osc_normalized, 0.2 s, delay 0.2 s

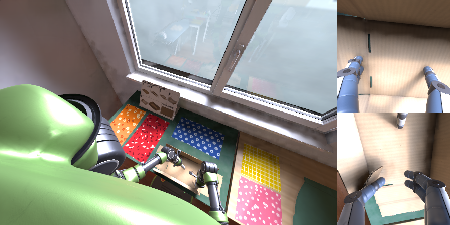R 244 -132 52, 11 0 -99, 99 0 11, 41, tips 0 -27 145, 12 31 147, -12 31 146. L 274 59 16, 1 1 -100, 1 -100 -1, 126, tips 0 75 145, 12 -75 147, -12 -74 146. Base. Camera 93 31 1010, 50 25 -82, 45 -89 0

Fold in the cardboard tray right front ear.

[0.048, -0.071, 0.016, 0.000, 0.000, 0.000, 0.12, 0.000, -0.056, -0.017, 0.000, 0.000, 0.000, 0.000, 0.000, 0.000, 0.000, 0.000, 0.000, 0.000, 0.000, 0.000, -0.86, 0.000, 0.000, 0.000, 0.000, 0.000, 0.000, 0.000, 0.000, 0.000, 0.000, 0.000, 0.000]
